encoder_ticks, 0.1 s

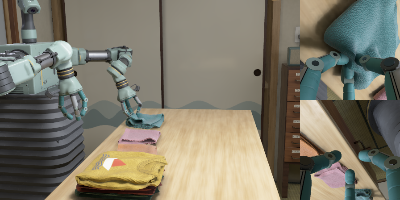R joints 86 67 -71 144 -120 111 100, 331 -252 971, 14 14 -98, -51 86 5, 34, tips 0 -25 147, 22 13 147, -22 13 147. L joints 88 43 -102 131 -149 97 62, 447 170 863, 33 0 -94, 94 0 33, 7, tips 0 15 145, 11 -3 144, -5 -5 142. Torso joints 326. Base. Camera 862 -1492 1290, -19 96 -20, 98 19 -3
3027,2815,1241,3689,680,3305,3191,34,0,-25,147,22,13,147,-22,13,147,3051,2538,893,3534,353,3154,2754,7,0,15,145,11,-3,144,-5,-5,142,326,0,0,2048

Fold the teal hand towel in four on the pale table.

3027,2815,1241,3689,680,3305,3192,35,0,-25,147,23,13,147,-22,13,147,3036,2537,879,3553,318,3162,2776,6,0,-4,134,-12,7,127,13,7,127,326,0,0,2048
